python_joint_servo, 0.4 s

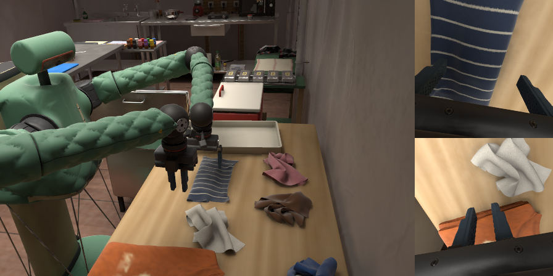R joints -36 116 44 121 111 -84 -33, 618 -376 182, 0 0 -100, 98 -18 0, 24. L joints 104 23 -101 110 -80 81 -11, 655 -69 67, 0 1 -100, -100 10 0, 110. Torso joints 507. Base. Camera 799 -1165 746, -10 88 -46, 99 9 -4
right.servo_j([-0.620, 2.032, 0.775, 2.115, 1.933, -1.458, -0.568])
right.gripper.move(0.024)
left.servo_j([1.819, 0.405, -1.763, 1.927, -1.396, 1.408, -0.183])
left.gripper.move(0.110)
torso.move(0.507)
base.move(0.000, 0.000, 0.000)

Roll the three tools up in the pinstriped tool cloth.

left.servo_j([1.779, 0.405, -1.791, 1.934, -1.448, 1.379, -0.174])
